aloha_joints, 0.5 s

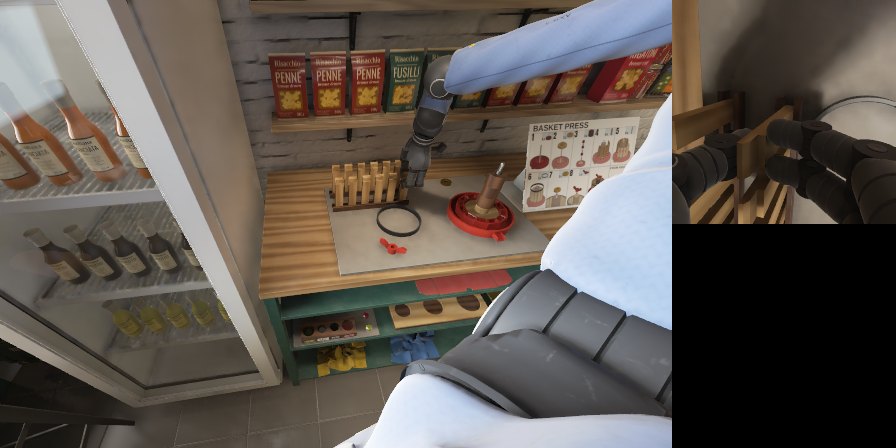R joints -14 115 -4 114 -55 2 -33, 615 -689 115, 22 -12 -97, -87 43 -25, 7, tips 0 -33 178, 15 -4 167, -15 -3 168. Torso joints 618. Base. Camera 122 -56 639, 60 -41 -68, -57 -82 0
[-0.236, 2.012, -0.078, 1.983, -0.968, 0.038, -0.575, 0.04, 0.000, -0.033, 0.178, 0.015, -0.004, 0.167, -0.015, -0.003, 0.168, 0.618, 0.000, 0.000, 0.000]

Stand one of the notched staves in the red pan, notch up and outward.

[-0.002, 2.112, -0.255, 2.036, -0.963, 0.156, -0.587, 0.00, 0.000, -0.025, 0.176, 0.015, -0.009, 0.164, -0.015, -0.010, 0.164, 0.617, 0.000, 0.000, 0.000]
